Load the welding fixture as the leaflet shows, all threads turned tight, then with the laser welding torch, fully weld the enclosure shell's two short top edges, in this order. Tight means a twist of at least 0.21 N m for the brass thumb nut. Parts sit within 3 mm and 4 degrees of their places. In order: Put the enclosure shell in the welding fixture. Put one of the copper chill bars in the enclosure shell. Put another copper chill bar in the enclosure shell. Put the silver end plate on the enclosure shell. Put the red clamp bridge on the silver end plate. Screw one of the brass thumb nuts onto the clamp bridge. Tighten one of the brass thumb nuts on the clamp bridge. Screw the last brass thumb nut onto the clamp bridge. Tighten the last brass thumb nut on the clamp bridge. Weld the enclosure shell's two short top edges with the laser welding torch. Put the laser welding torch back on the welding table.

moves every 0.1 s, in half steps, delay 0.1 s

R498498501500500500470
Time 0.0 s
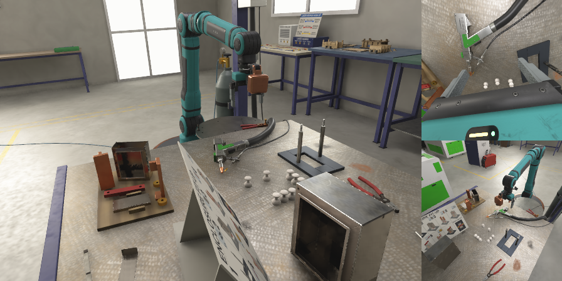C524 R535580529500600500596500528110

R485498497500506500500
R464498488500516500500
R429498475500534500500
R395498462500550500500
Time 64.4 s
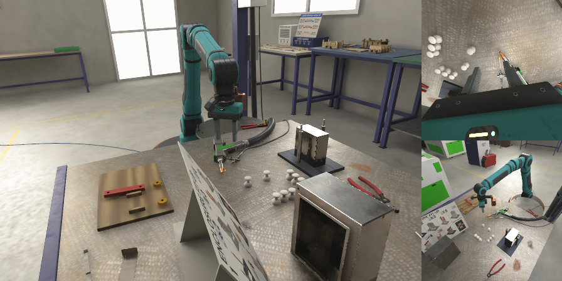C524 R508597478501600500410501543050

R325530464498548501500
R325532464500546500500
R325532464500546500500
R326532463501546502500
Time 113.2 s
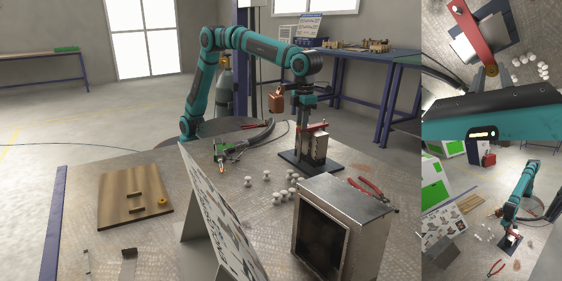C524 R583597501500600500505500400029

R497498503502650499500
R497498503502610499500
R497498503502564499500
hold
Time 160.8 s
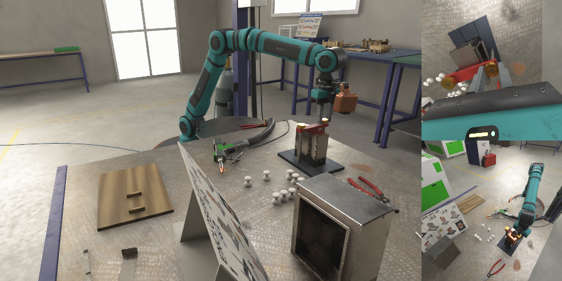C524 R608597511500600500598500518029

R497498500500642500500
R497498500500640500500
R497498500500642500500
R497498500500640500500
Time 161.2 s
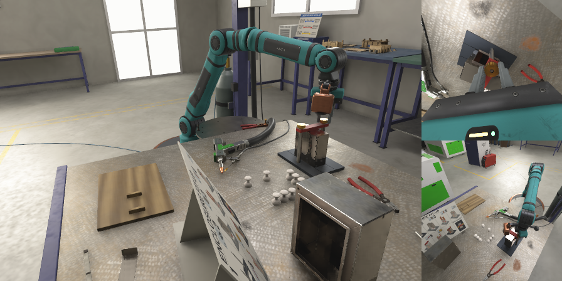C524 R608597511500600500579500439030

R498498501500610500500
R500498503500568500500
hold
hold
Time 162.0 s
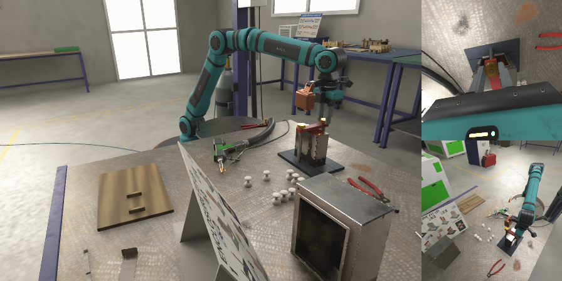C524 R608597511500600500542500409029

R498498501500564500500
R497496500500542500500
hold
hold
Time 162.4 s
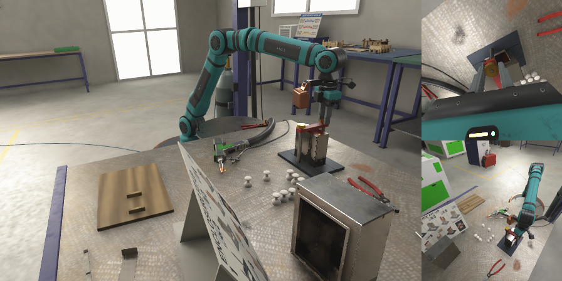C524 R608597511500600500515500401030

hold
hold
R498496501500502500511
hold
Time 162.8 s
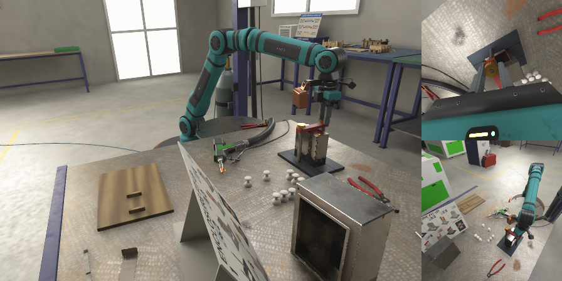C524 R608597511500600500514500401029

hold
hold
hold
hold
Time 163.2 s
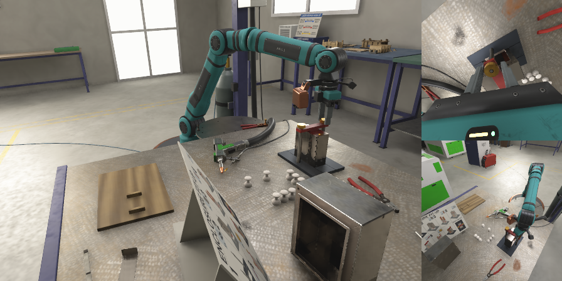C524 R608597511500600500513500401040

R496474501
R494450502499498498500
R483418504496486498500
R469402507492472496514
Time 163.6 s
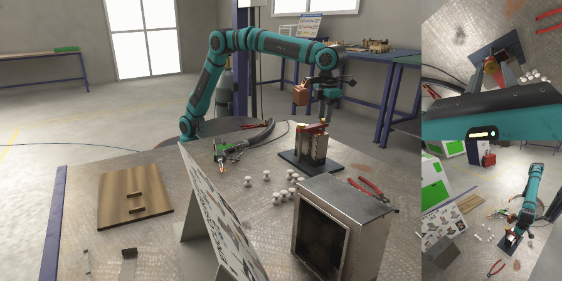C524 R608592511500600500514500401040

R446412510485446494500
R425440512478424492500
R410476516472408491500
R403504516468400489500
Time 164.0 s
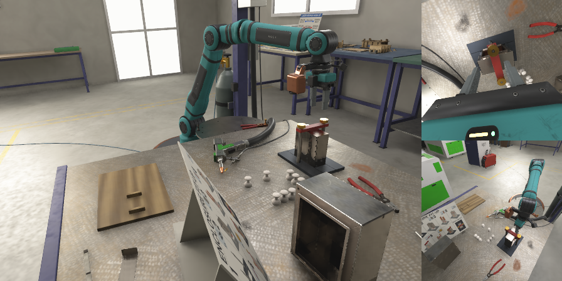C524 R600581512504600493540492409054

R400524519468398489500
R400532519468396489500
R398534520468396489500
R401534521468396489500
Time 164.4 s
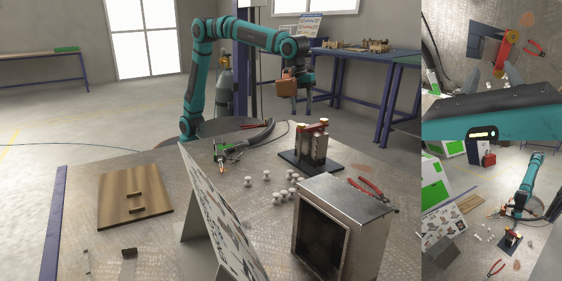C524 R585585515517597483580476445054

R402534522468398489500
R404534524468398489500
R405534525470400488500
R405534525471400490500
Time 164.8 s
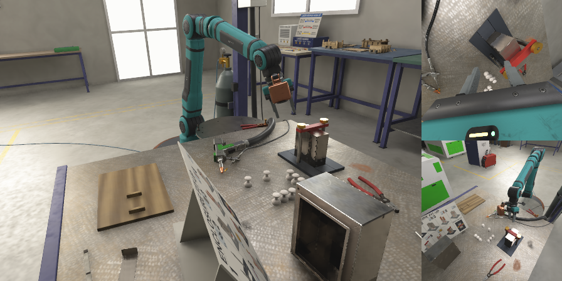C524 R569591519534592481594466506054

R405534525471400490500
R405532525471400490500
R403534526470400488500
R400534529470398488500
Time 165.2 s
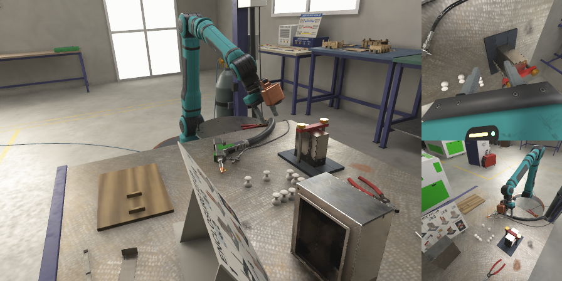C524 R556596522546588488579466552054

R399534530468396489500
R397536531468394489500
R397538531470394491500
R397538531471394490500
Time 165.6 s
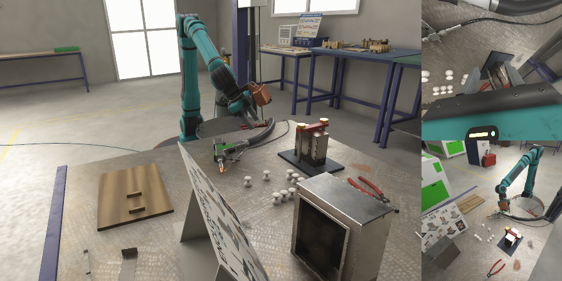C524 R541602526554584502537475589054

R395538533471394490500
R393540532471394490500
R399550530472402491500
R408566526477412493500
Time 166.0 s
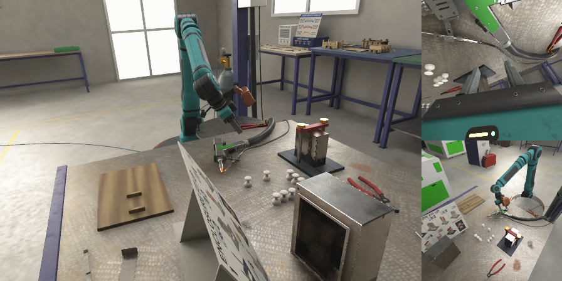C524 R523609531552583520476492597054

R431576520483434495500
R456574512490458498500
R479556506494478499500
R493534503
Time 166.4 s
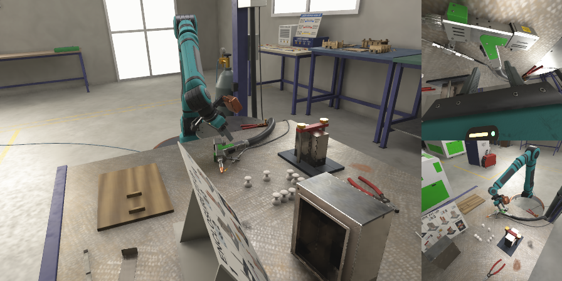C524 R515619534548583528450500587054

hold
hold
hold
hold
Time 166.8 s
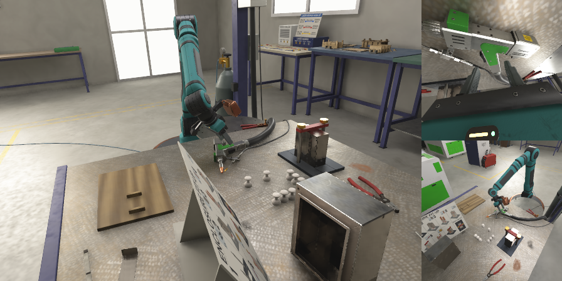C524 R514622534547584528448501585054

hold
hold
hold
R503498503
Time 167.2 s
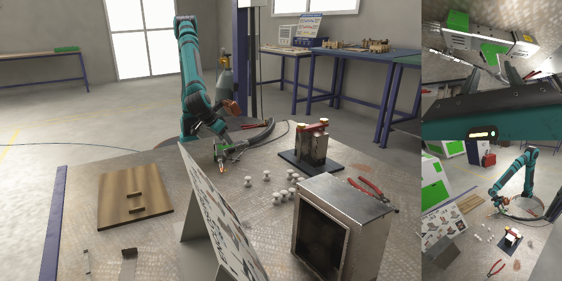C524 R514622534547584528448501585054

hold
hold
R501498502
hold
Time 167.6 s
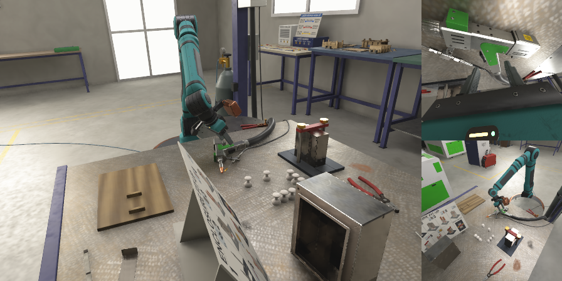C524 R514622534547584528448501585054

hold
R501498502500500500497
R503502503
R505506503
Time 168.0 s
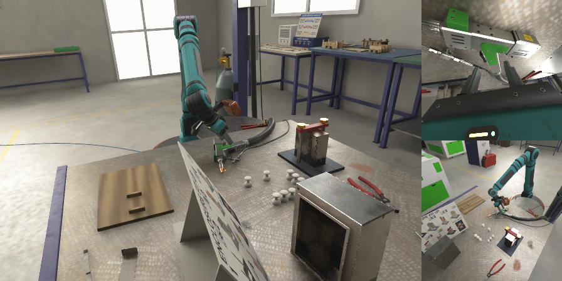C524 R515622534547584528448501585051

R507510505
R508512507501500502500
R508512507
R508512507
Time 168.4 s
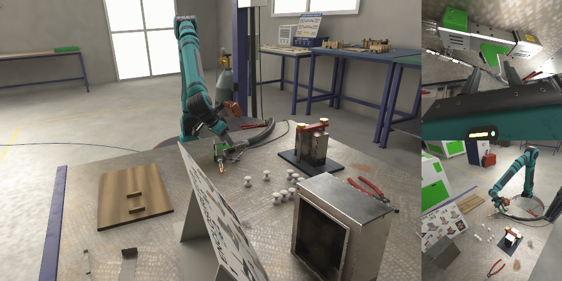C524 R516624534547584529448500585051

R508512507
R508512507
R509510505
R509510505
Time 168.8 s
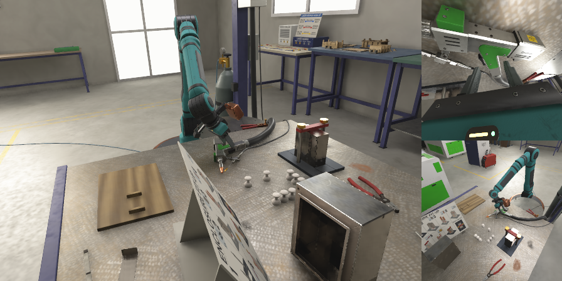C524 R517626535546584529448500585051

R508510507
R508512507
R507512505
R507512505
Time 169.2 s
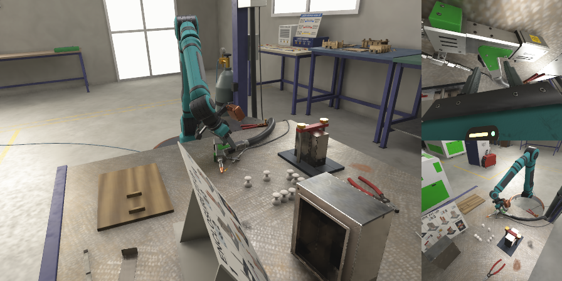C524 R518628536546584529448500585051

R507512505
R508512507
R508512507
R508510507
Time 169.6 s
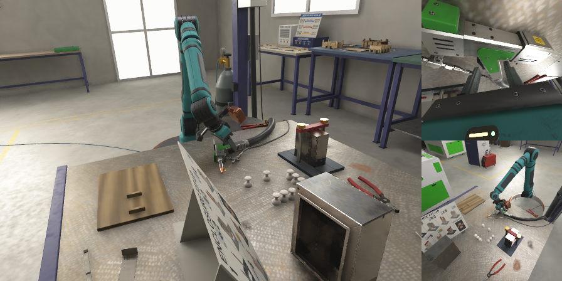C524 R519630536546584529448500585051

R508510507
R508510507
R508512507
R508512507
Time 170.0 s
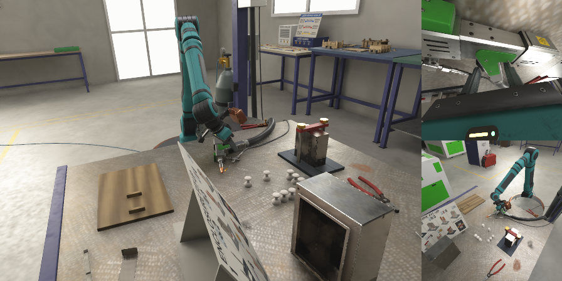C524 R520632537546584529448500585051

R508512507
R508510507
R507510505
hold
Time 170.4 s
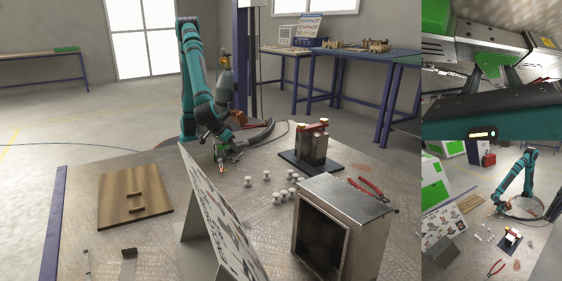C524 R522635538546584529448500585051

hold
hold
R500498503500500500460
R500498503500500500460
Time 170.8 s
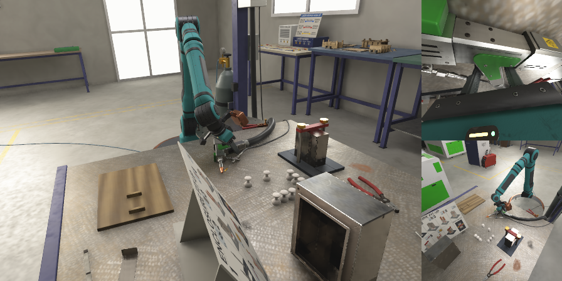C524 R522635538546584529448500585051

R500498503500500500460
R500498500500500500490
R500498500500500500490
R500498500500500500490
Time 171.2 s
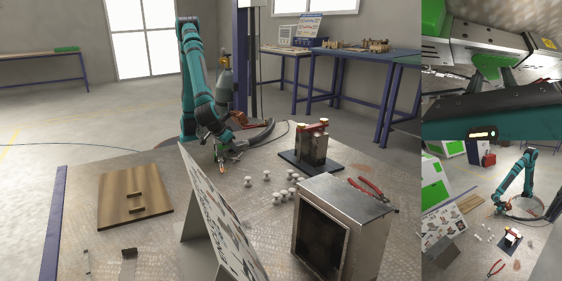C524 R522635538546584529448500585038

hold
hold
R501498502500500500500
hold
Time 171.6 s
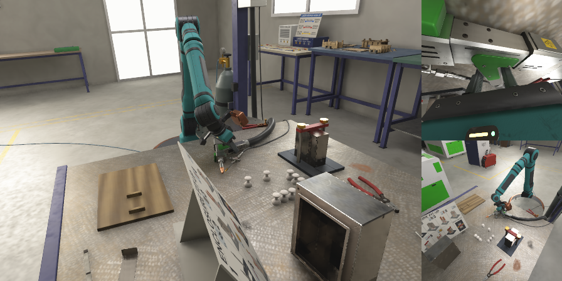C524 R522635538546584529448500585038

hold
R500474503
R498448501
R498414501
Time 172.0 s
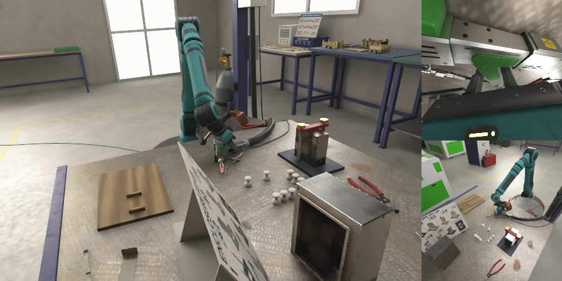C524 R522634538547583529448499585038

R498388501
R500370500500500500500
R503366497502500499500
R509364495504502499500
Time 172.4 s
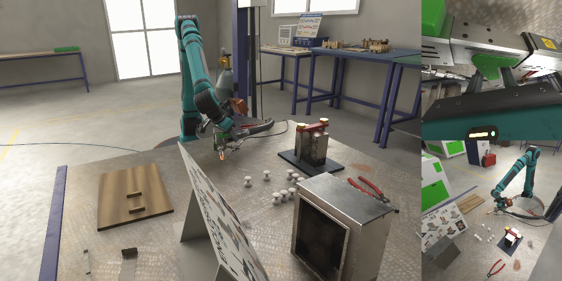C524 R522619538546584529447499585038

R513368494506504498500
R519368492510504497500
R525370490512506496500
R533372486516506495500
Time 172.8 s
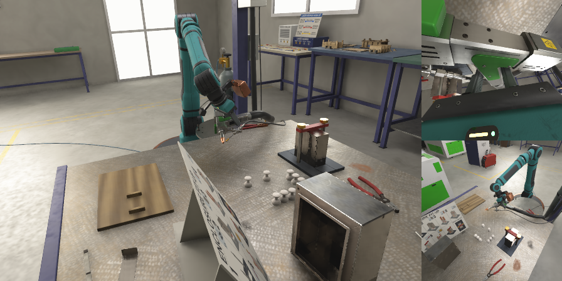C524 R524600538547583531448497586038

R540372483521508494500
R547374482525508493500
R555378479528510493500
R567378475534512491500
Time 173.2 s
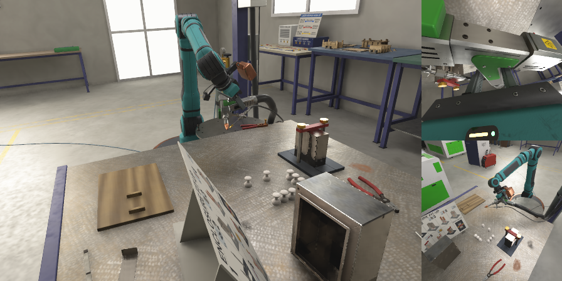C524 R530582535549578538451489587038

R580378469540514489500
R596376464546516486500
R608380459553516486500
R620386455557520485500
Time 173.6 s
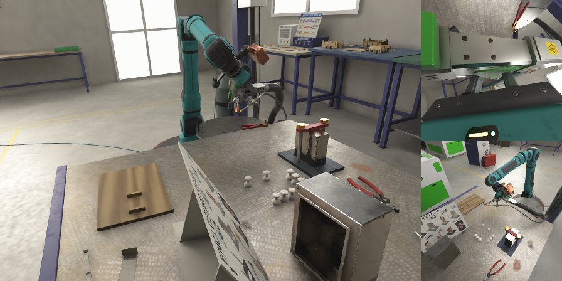C524 R543565531555568549456473586038

R626394450561522484500
R633404445565522481500
R637412441566524480500
R639422440569524480500
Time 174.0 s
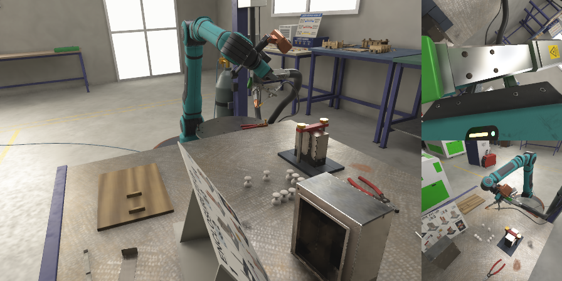C524 R562550523564547561462450578038

R640428438569524480500
R642432437569526480500
R641434436569526480500
R642436434572526481500
